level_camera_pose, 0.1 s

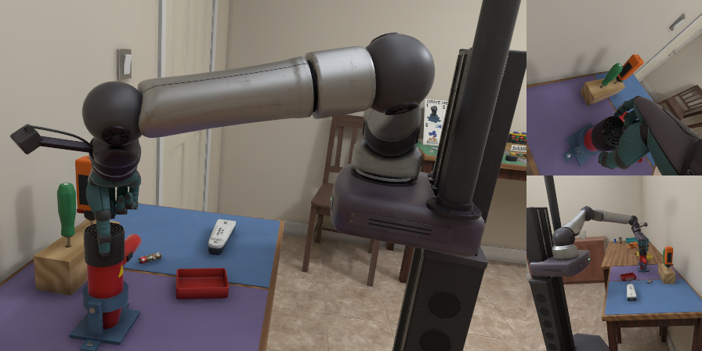R -225 296 596, 0 100 -2, -36 2 93, 47, tips 15 4 124, 15 88 125, 6 43 68, -10 40 59, -22 41 54. Base. Camera 463, 3 29 96, 100 -9 0
R444574399500600498464502593047t500500500i500500500m500500500r500500500l500500500 B500500500

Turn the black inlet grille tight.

R444574399501600499412501548047t501501500i500501500m500500506r500500503l501499504
